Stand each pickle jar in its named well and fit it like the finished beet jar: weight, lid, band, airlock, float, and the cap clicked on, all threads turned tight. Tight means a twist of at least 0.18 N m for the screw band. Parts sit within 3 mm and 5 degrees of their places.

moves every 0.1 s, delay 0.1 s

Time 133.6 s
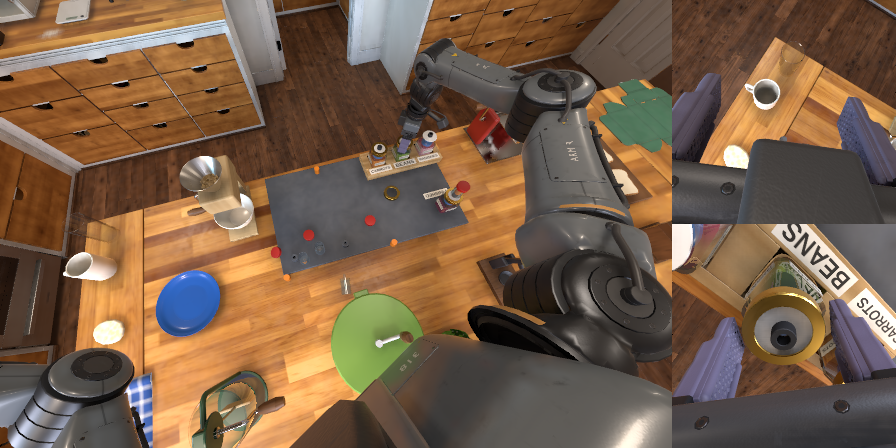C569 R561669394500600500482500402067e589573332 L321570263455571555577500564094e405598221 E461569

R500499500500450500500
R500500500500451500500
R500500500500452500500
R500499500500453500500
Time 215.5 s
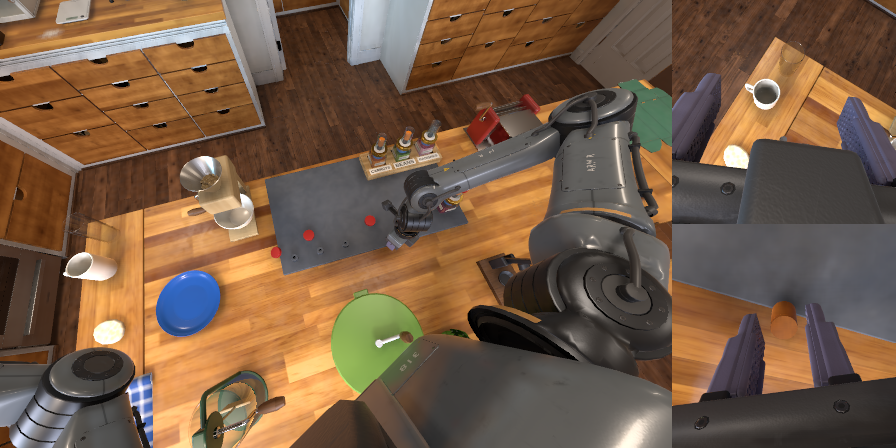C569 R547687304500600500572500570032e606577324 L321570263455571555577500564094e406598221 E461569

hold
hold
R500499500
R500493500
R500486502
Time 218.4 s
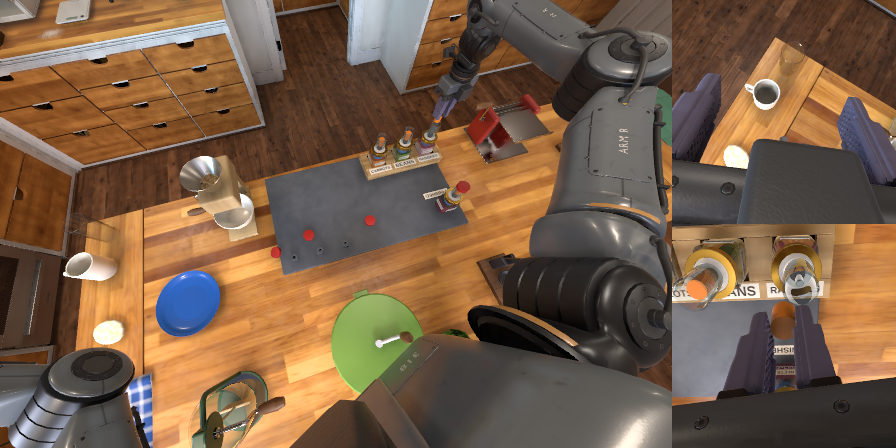C569 R583640399500600500591500542019e598560328 L321570263455570555577500564094e405598221 E461569

R505502506
hold
hold
hold
R501507499
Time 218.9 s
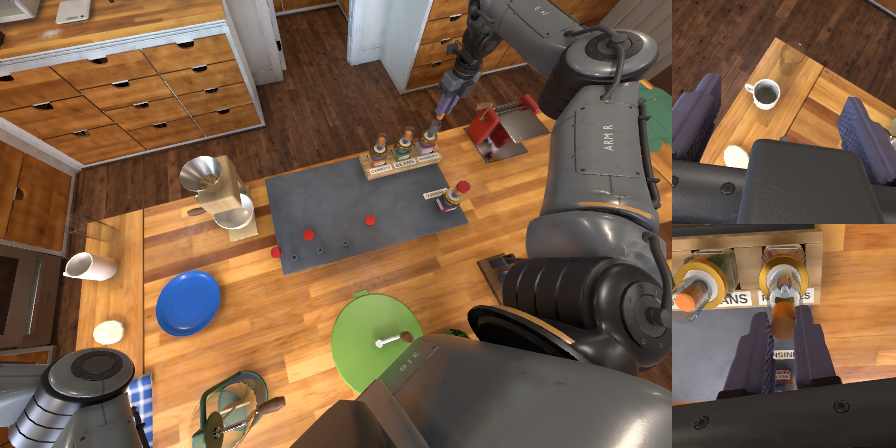C569 R585640402500600500591500541019e593560330 L321570263455571555577500564094e405598221 E461569

R501514499
R501519498
R500519499
R500516500
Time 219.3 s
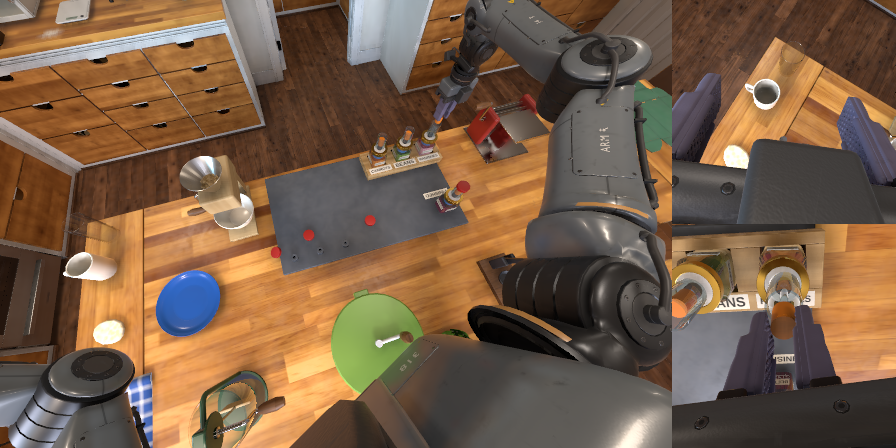C569 R585646401500600500591500541019e593562330 L321570263455571555577500564094e405598221 E461569

R500512500500500500510
R500507500500500500509
hold
hold
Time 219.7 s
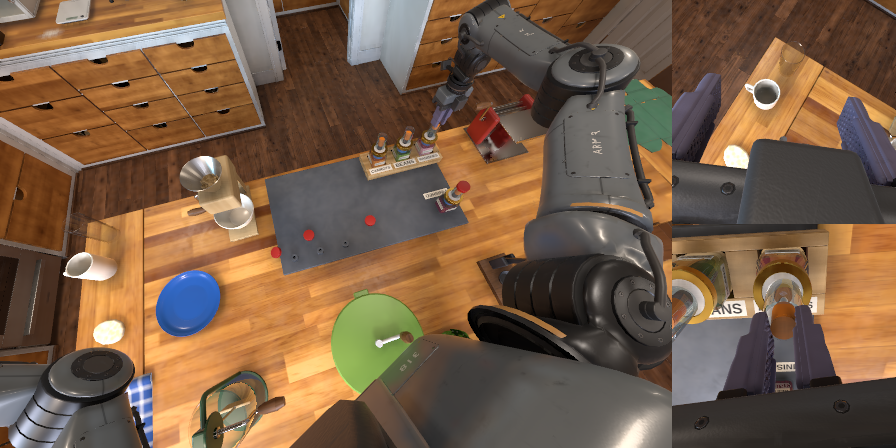C569 R585651401500600500591500541021e593565331 L321570263455571555577500564094e405598221 E461569

R500499500
R499493499
R497487497500500500526
R491486489
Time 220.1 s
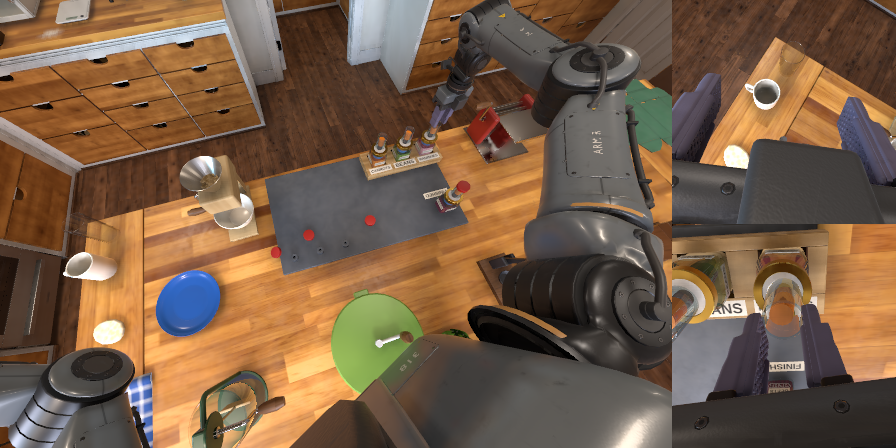C569 R585650401500600500591500541028e593564331 L321570263455571555577500564094e405598221 E461569

R484490478
R477498468
R472506462
R470512460
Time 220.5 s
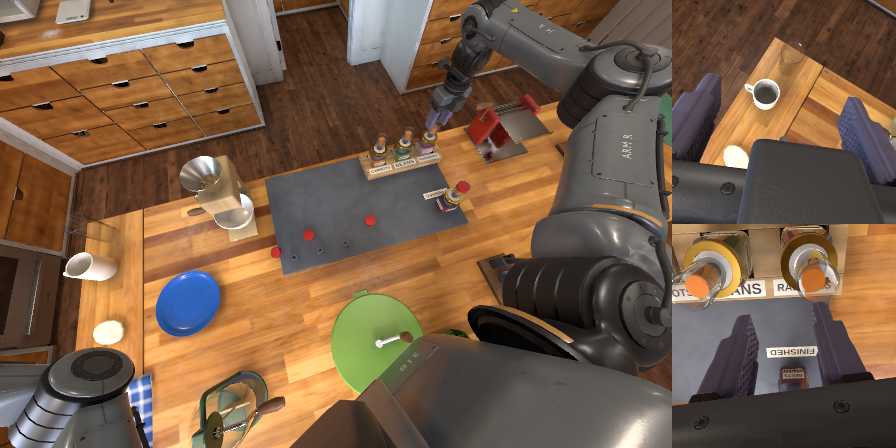C569 R578646392500600500591500541051e603563326 L321570263455571555577500564094e405598221 E461569

R470515459
R470516460
R470517460e505500495
R470518460e502500499
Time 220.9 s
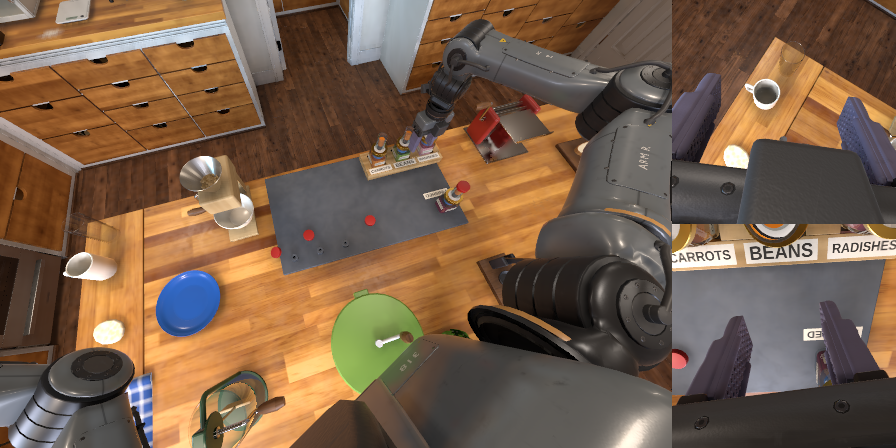C569 R565652374500600500591500541054e611565321 L321570263455571555577500564094e405598221 E461569

R471518461
R471519461
R470518461
R471518461
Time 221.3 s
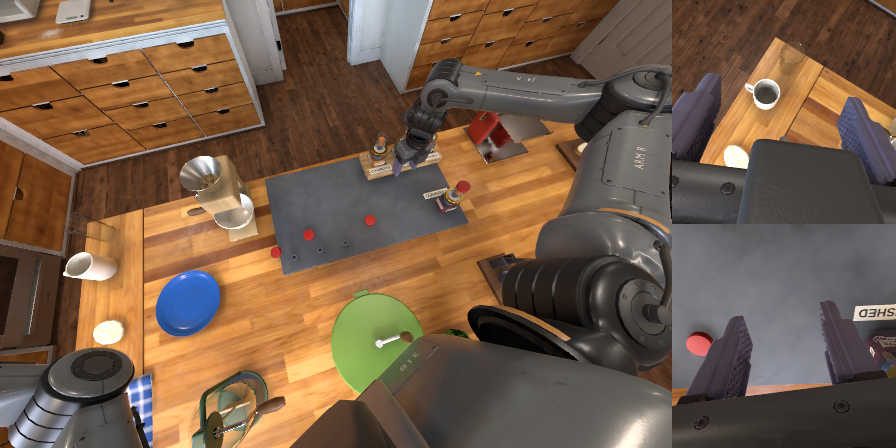C569 R552660357500600500591500541054e610566322 L321570263455571555577500564094e405598221 E461569

R471518461
R471519462
R472521463e475504513
R474523465
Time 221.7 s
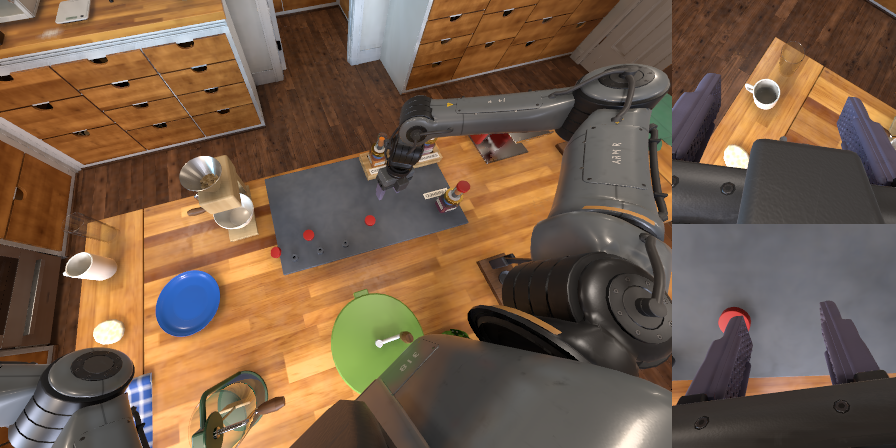C569 R538668339500600500591500541054e603568326 L321570263455571555577500564094e405598221 E461569

R477524470
R485520480
R492515490
R498508497
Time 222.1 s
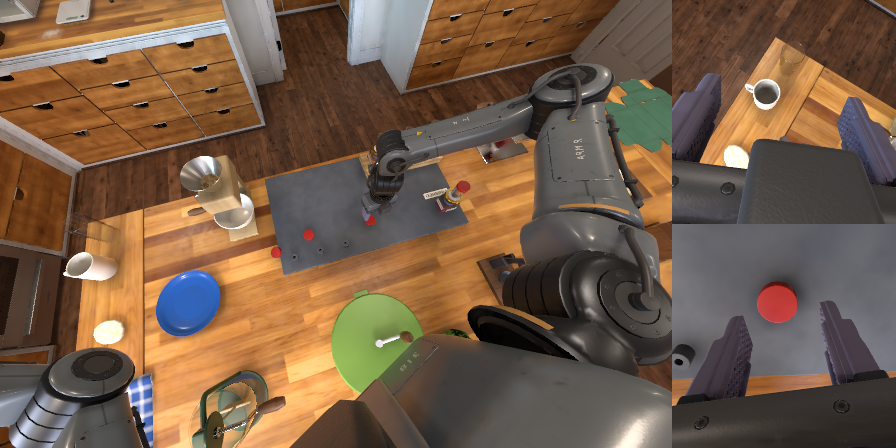C569 R529679326500600500591500541054e592572331 L321570263455571555577500564094e406598221 E461569

R499502499
hold
hold
R500505500
R500510501
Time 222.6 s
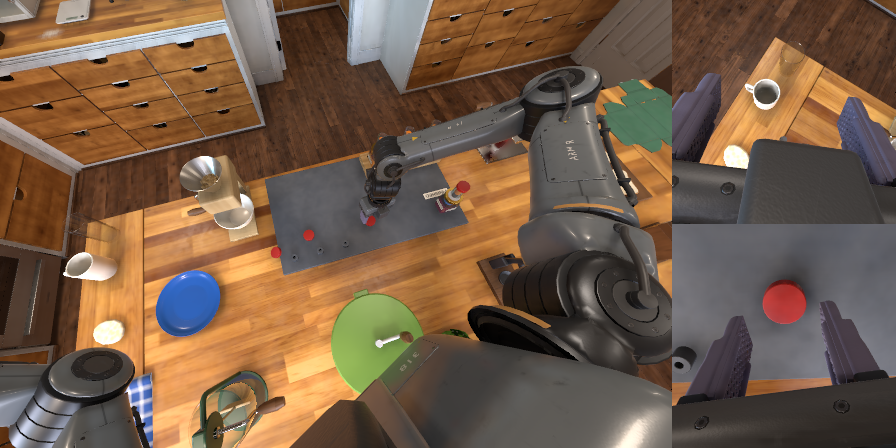C569 R528681325500600500591500541054e591573331 L321570263455571555577500564094e405598221 E461569

R500517501
R500521500
R500518499
R500512500
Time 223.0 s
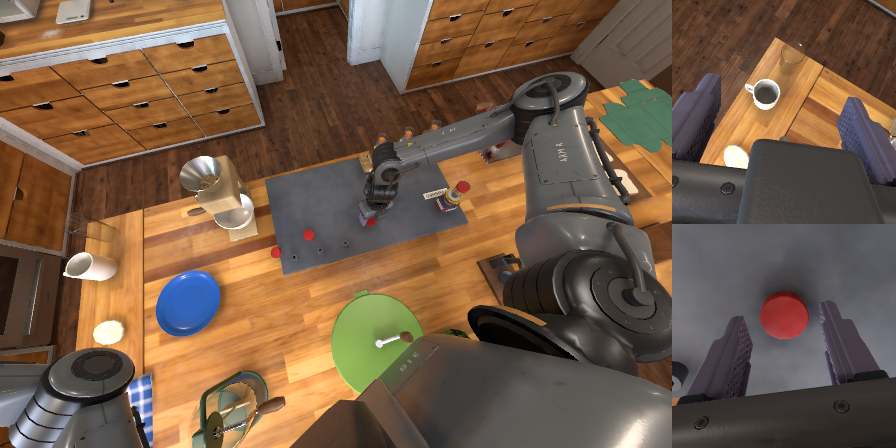C569 R528688326500600500591500541054e589576332 L321570263455571555577500564094e405598221 E461569

R501506501
hold
R500500500
R500500500500500500474
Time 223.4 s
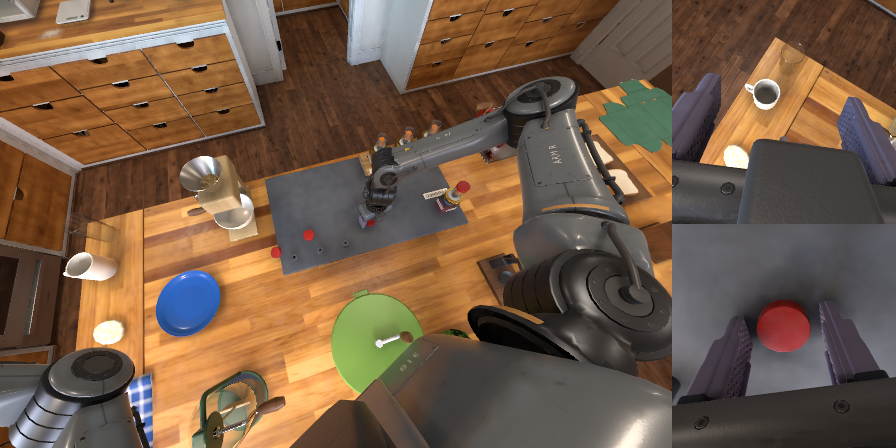C569 R528691326500600500591500541054e588578332 L321570263455571555577500564094e405598221 E461569

hold
R500500500
hold
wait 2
R500499500
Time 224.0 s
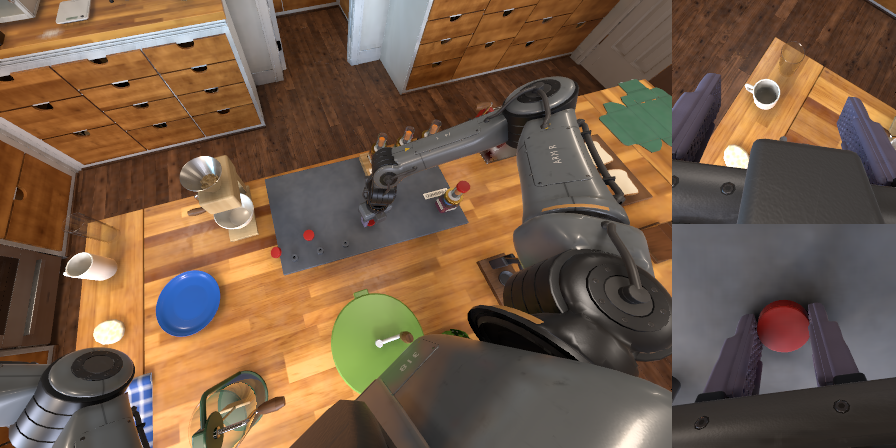C569 R528691326500600500591500541037e588578332 L321570263455571555577500564094e406598221 E461569

R500493500
R502485503
R508475512e514484497
R516469521
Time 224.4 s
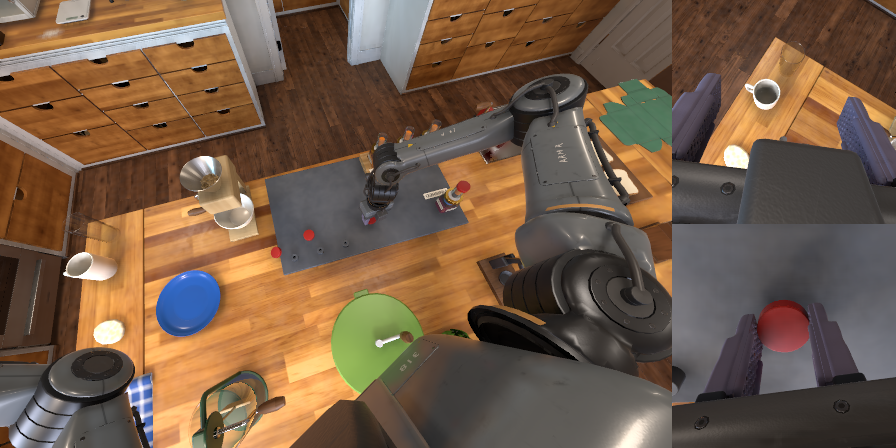C569 R529686327500600500591500541037e589576331 L321570263455571555577500564094e406598221 E461569

R522469529
R525472534
R527475536
R528478538
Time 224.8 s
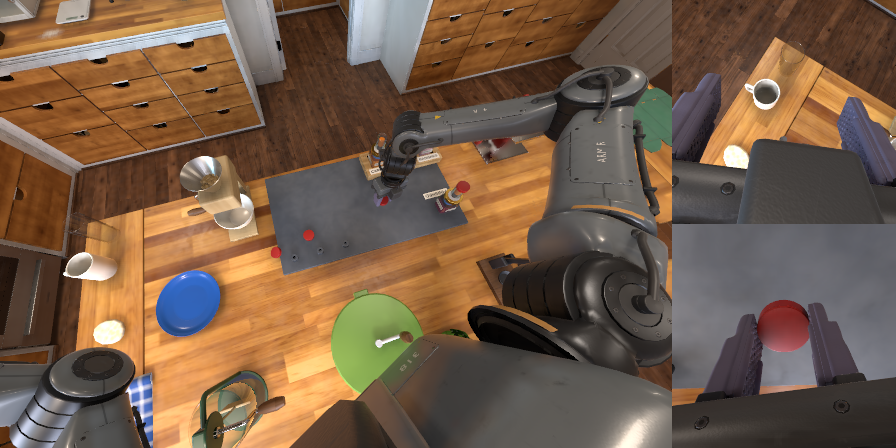C569 R539673340499600500591501541037e601570327 L321570263455571555577500564094e406598221 E461569

R528480538
R528480538
R529481539
R529481539
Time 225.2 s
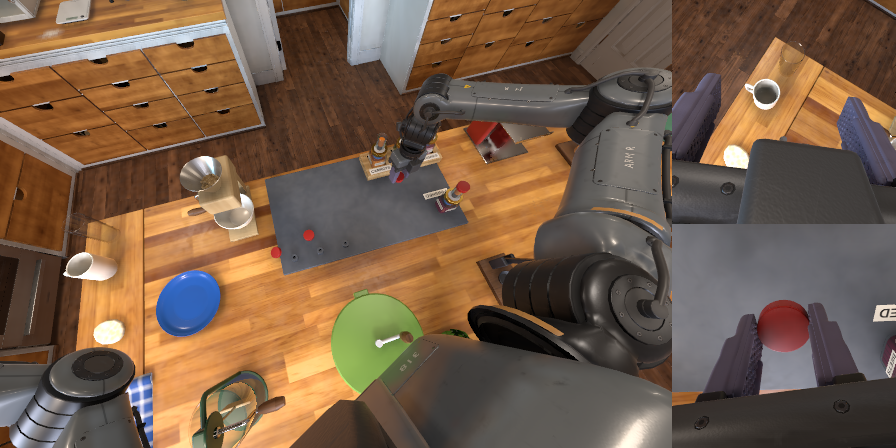C569 R551664357500600499591501541037e609568323 L321570263455570555577500564094e406598221 E461569

R529481539
R528481538e498492500
R528481539
R529481539
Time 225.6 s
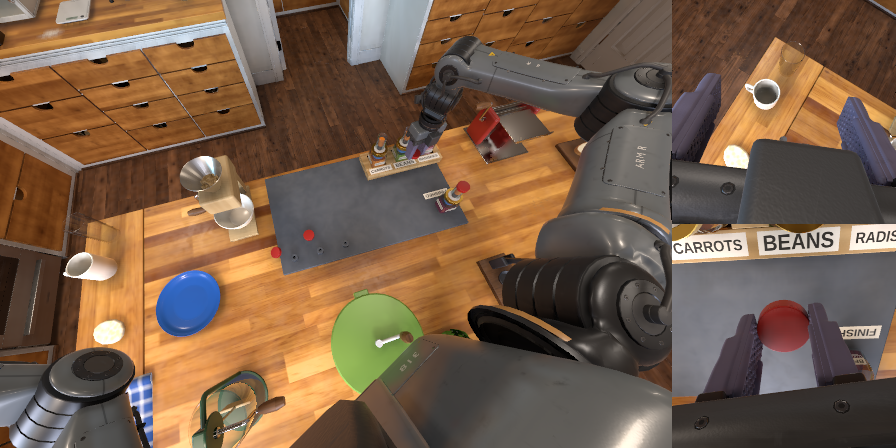C569 R564655375499600499591501541037e610565322 L321570263455571555577500564094e406598221 E461569

R529482539
R529482539
R527484538
R525487534
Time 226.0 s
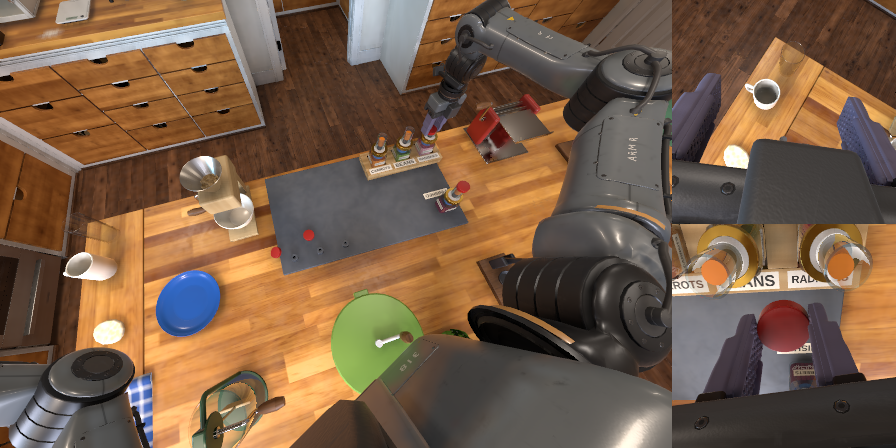C569 R577647392499600499591501541037e604563325 L321570263455570555577500564094e405598221 E461569

R519493526501500499500
R512499516
R506501507
hold
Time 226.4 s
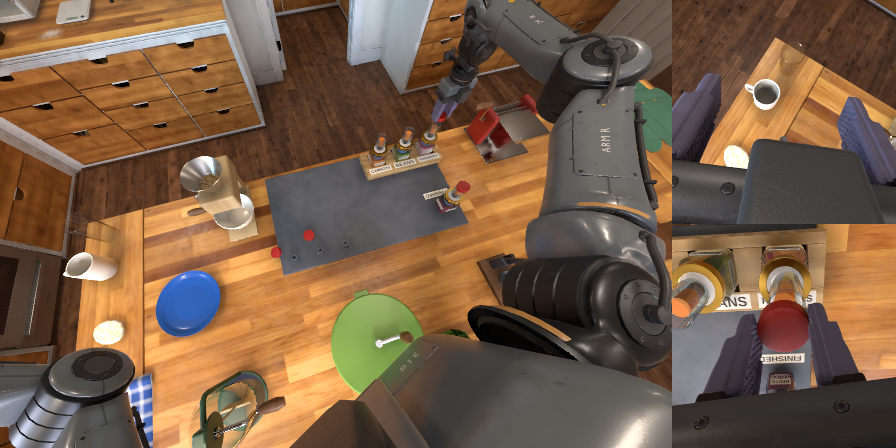C569 R584644402500600500591500541037e593562330 L321570263455570555577500564094e406598221 E461569

R501500501
hold
hold
R501508498507500503500
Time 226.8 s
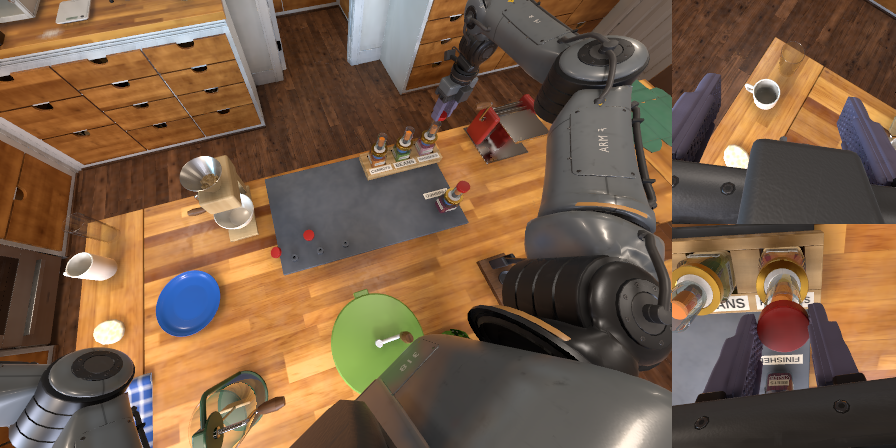C569 R585644402500600500591500541037e592562331 L321570263455571555577500564094e405598221 E461569

R502514497514500506500
R502512497515500507500
R499508499513500507500
R498505500
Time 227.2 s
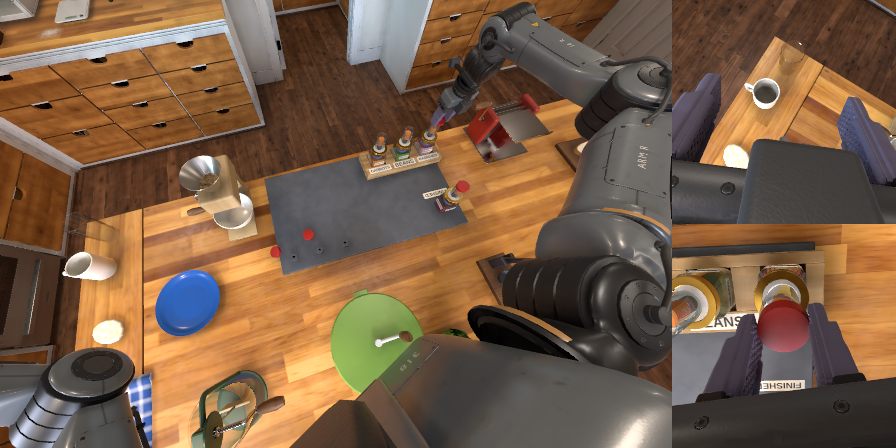C569 R585649401493598518591499541037e610565322 L321570263455571555577500564094e405598221 E461569

R500504500502500501500
R499502502500500500500
R499502502498500499500
R499502502493500497500
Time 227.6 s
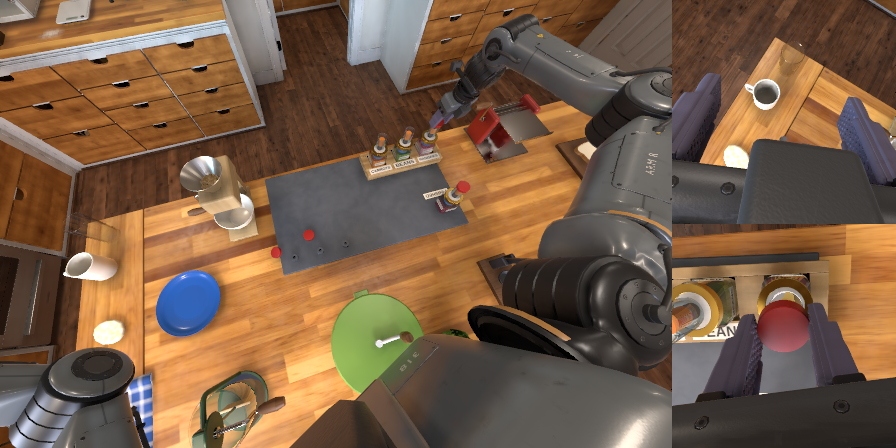C569 R585651402491597521591500541037e615566319 L321570263455570555577500564094e406598221 E461569

R499502502489500495500
R499502502488500494500
R499503501489500495500
R500504499492500496500
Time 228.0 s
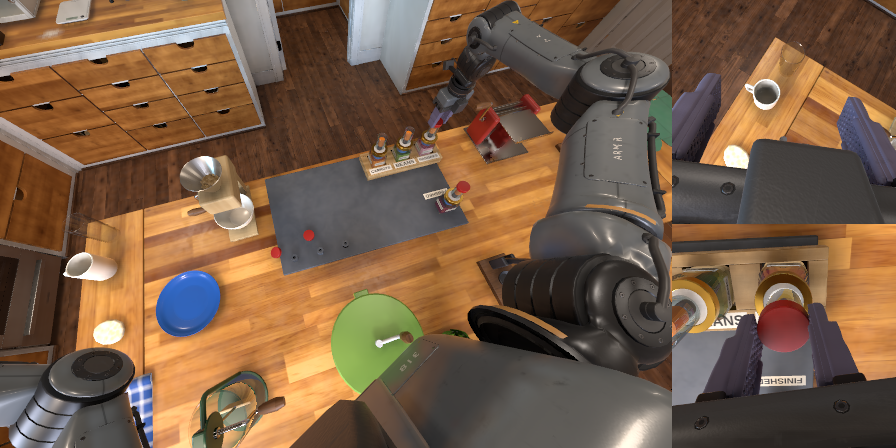C569 R585652402497600506591500541037e601565327 L321570263455570555577500564094e406598221 E461569

R501504498496500498500
hold
hold
R500501500
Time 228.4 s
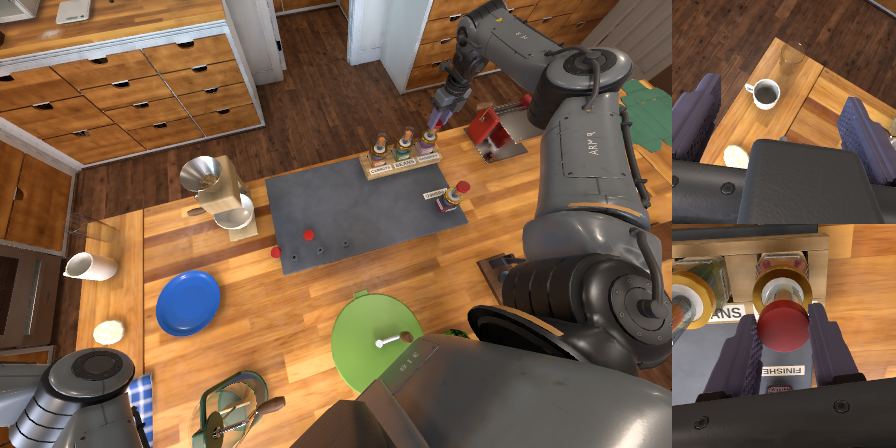C569 R585653402500600500591500541037e592566331 L321570263455571555577500564094e405598221 E461569

hold
hold
R501503499
R501506498
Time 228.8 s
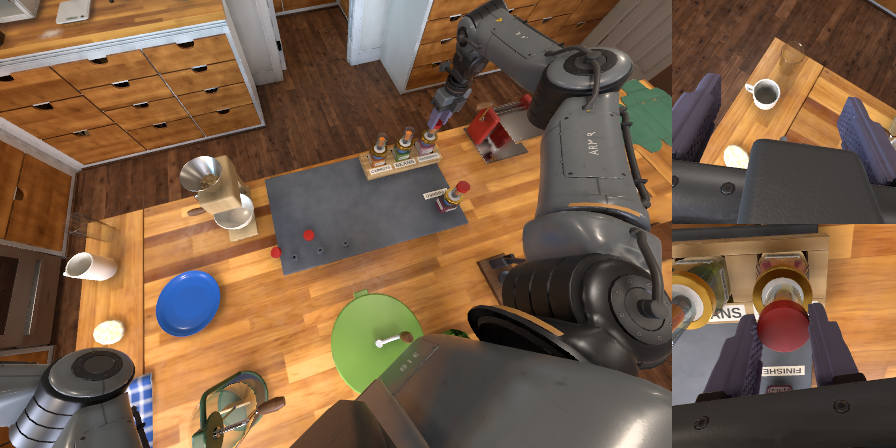C569 R585653402500600500591500541037e592566331 L321570263455570555577500564094e405598221 E461569

R502509497
R503511496
R504513496
R504514495
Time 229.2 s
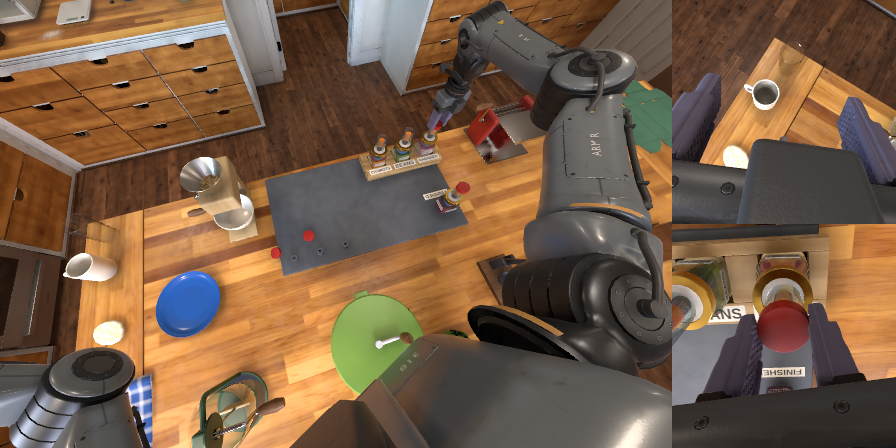C569 R585653402499600501591501541038e594566330 L321570264455570555577500564094e406598221 E461569

R503509496
R501503498
R500498499
R499493501
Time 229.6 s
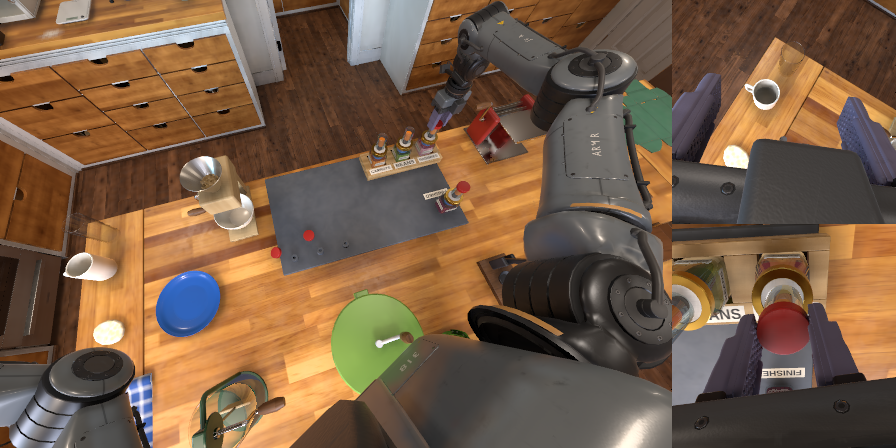C569 R585654401499600500591500541037e594566330 L321570263455570555577500564094e406598221 E461569

hold
R500497501
hold
hold
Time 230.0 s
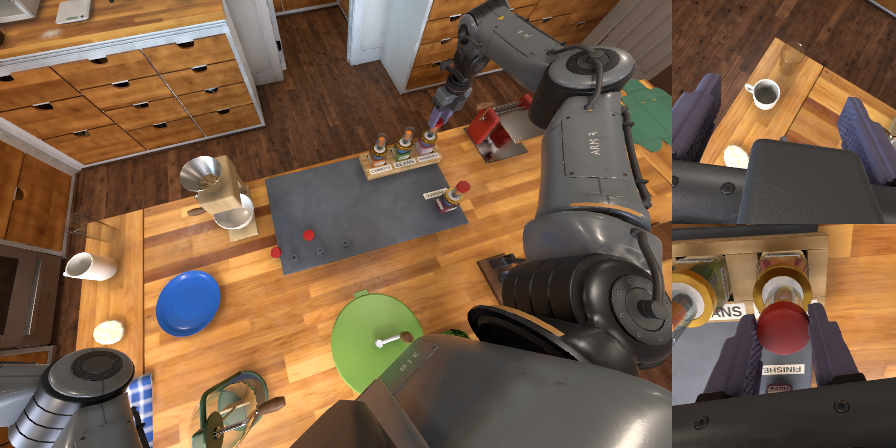C569 R585652402500600500591500541037e592566331 L321570263455571555577500564094e405598221 E461569

hold
hold
hold
hold
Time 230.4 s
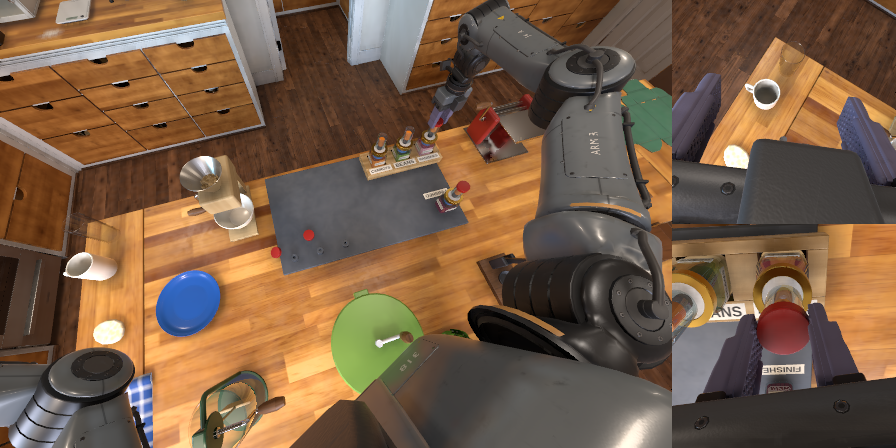C569 R585652402500600500591500541037e592566331 L321570263455571555577500564094e405598221 E461569

hold
hold
hold
hold
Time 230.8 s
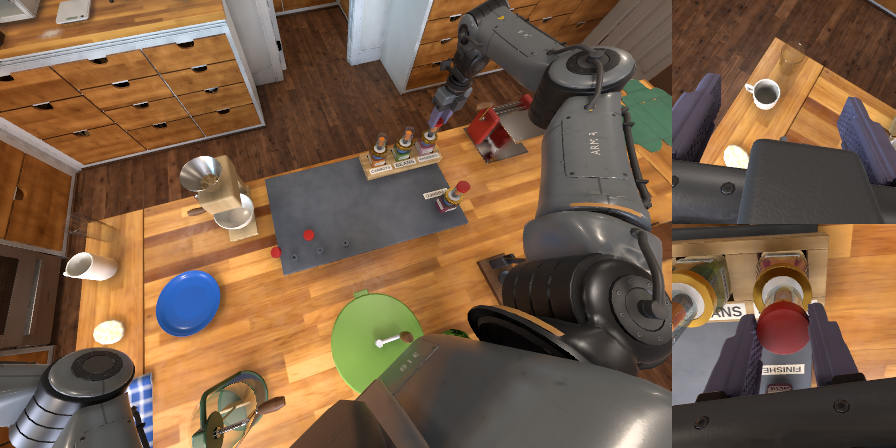C569 R585652402500600500591500541037e592566331 L321570263455571555577500564094e406598221 E461569

hold
hold
hold
hold
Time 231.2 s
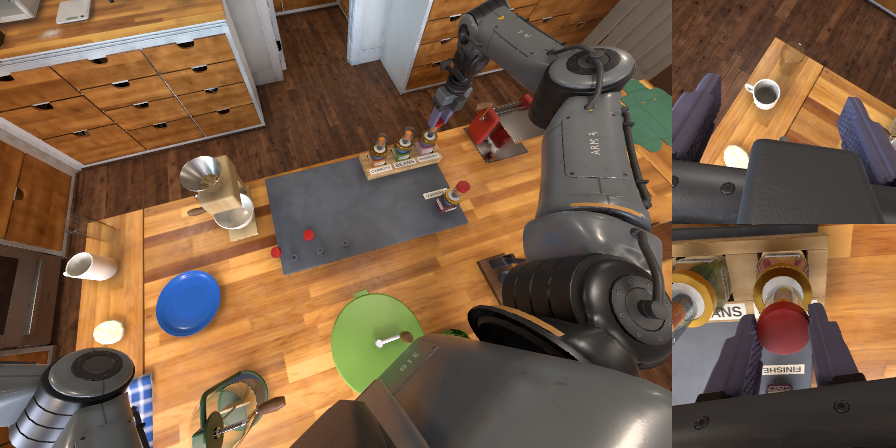C569 R585652402500600500591500541037e592566331 L321570263455571555577500564094e406598221 E461569

hold
hold
hold
hold
